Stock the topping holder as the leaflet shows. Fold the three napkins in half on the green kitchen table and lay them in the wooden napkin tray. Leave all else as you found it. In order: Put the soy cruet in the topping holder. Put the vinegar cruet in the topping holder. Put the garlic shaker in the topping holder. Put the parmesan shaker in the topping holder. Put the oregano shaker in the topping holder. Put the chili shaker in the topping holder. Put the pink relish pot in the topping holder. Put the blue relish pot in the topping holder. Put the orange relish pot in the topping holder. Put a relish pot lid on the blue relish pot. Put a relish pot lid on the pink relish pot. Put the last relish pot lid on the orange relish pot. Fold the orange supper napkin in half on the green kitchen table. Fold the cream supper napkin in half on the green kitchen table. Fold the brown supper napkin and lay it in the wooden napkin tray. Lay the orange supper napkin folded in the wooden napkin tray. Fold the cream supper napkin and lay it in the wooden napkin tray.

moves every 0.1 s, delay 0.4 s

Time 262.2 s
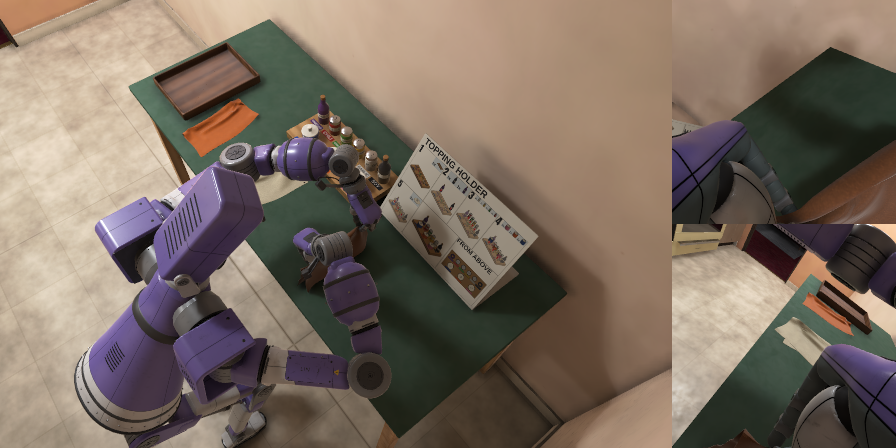C559 R471812404499600501440499580000t515527624i519540622m506545563r490544555e507787318 L511816428501600499440501580001t515473624i518459622m506455563r490457556e427781461

R494495508 L494493508
R493498510 L494496509
R493502510 L494500509
R493504510 L493503509500501501500
R492507510 L492505510
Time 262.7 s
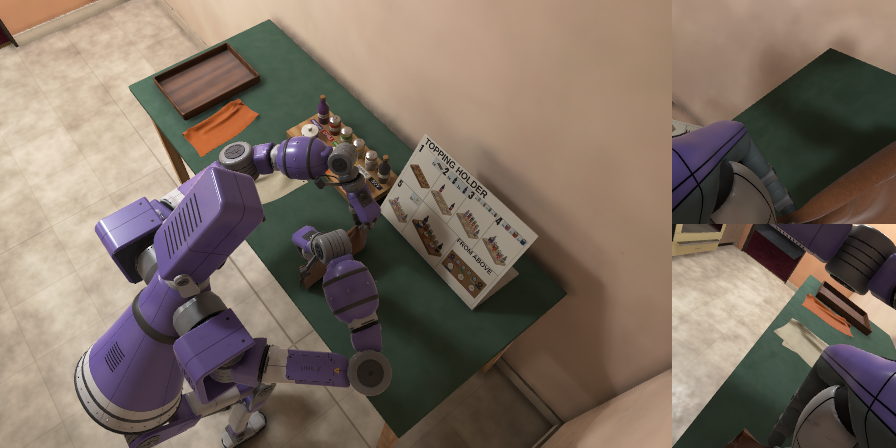C559 R470811405499600501440499580000t515527624i519540622m506545563r490544555e508786320 L510814429501600499440501580001t515473624i518459622m506455563r490457556e426781461

R491508511 L492507510
R492509511 L492509510
R492511511 L492510511
R492513511 L492511511
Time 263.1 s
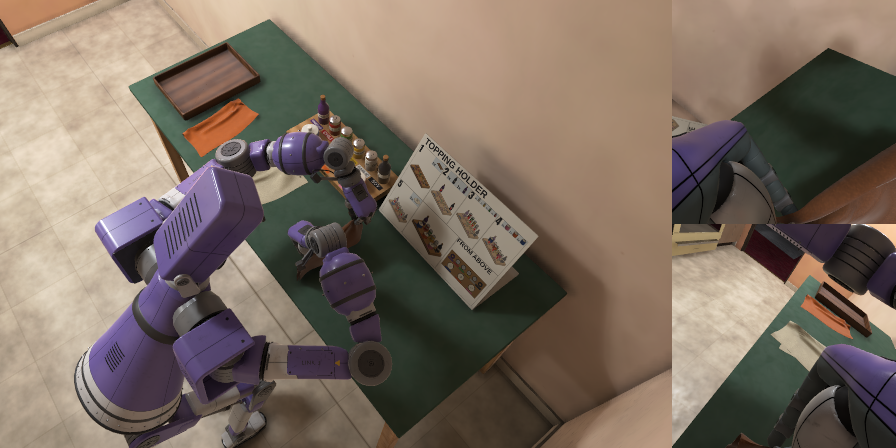C559 R467811409499600501440499580000t515527624i519540622m506545563r490544555e508786325 L507814433501600499440501580001t515473624i518459622m506455563r490457556e424781464

R492513511 L492512510
R491514511 L492513510e489503507
R492514511 L493513511e490504506
R491514511 L492513511
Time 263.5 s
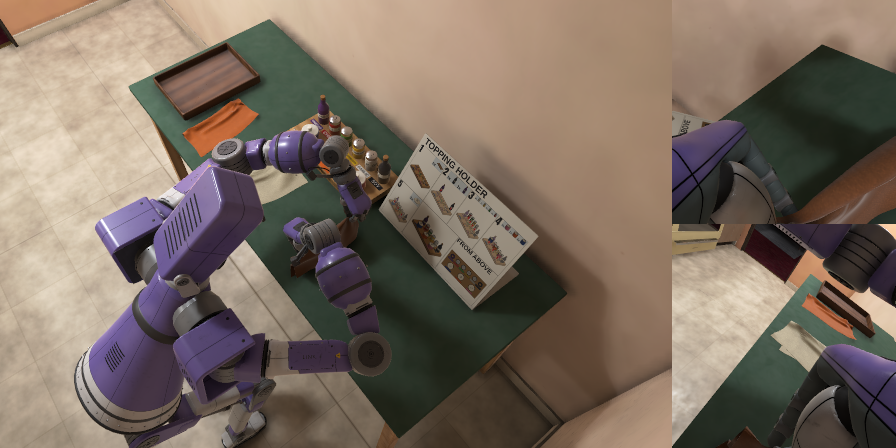C559 R463816414499600501440499580000t515527624i519540622m506545563r490544555e508789331 L503818438500600499441501580001t515473624i518459622m506455563r490457556e419784467

R492514511 L492514510
R491514511 L492513511
R491513511 L492513511
R491513511 L492512511
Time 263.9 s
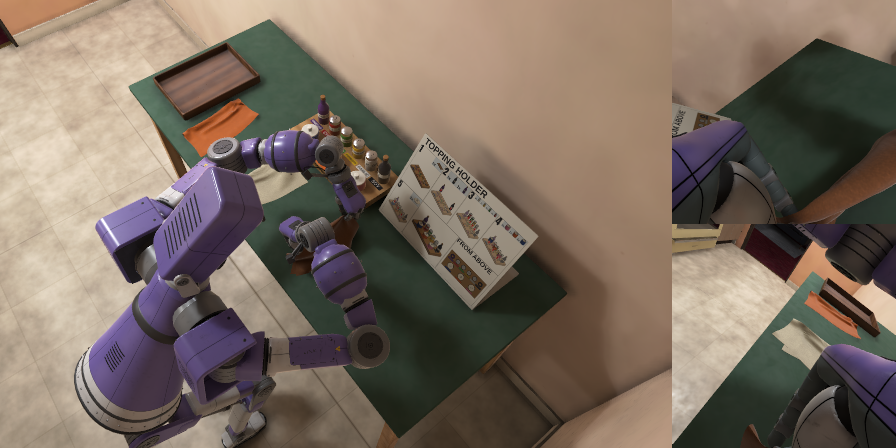C559 R460821418499600501440499580000t515527624i519540622m506545563r490544555e507791335 L500822442501600499441501580001t515473624i518459622m506455563r490457556e416786469

R492513511e497503512 L492512511
R492513511 L492511511
R492511511 L492511510
R492511510 L492510510
